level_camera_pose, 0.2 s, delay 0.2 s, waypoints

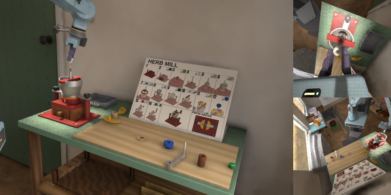R -309 164 1015, -27 96 -2, -7 0 100, 21. Base. Camera 429, 2 30 95, 100 -7 0
R423541504473596498493500600021 B500500500

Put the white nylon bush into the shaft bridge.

R423547504474596499494500600000
